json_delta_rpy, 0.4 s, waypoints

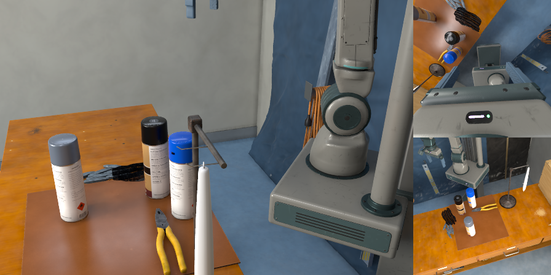R 407 108 1362, 0 0 -100, 1 -100 0, 110. Camera -126 1104 1575, 42 -79 -45, -89 -46 0

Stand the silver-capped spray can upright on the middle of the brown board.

{"arm": {"position": {"x": 40.1, "y": 71.9, "z": -38.7}, "rotation": {"roll": -0.1, "pitch": 0.1, "yaw": 5.0}}}
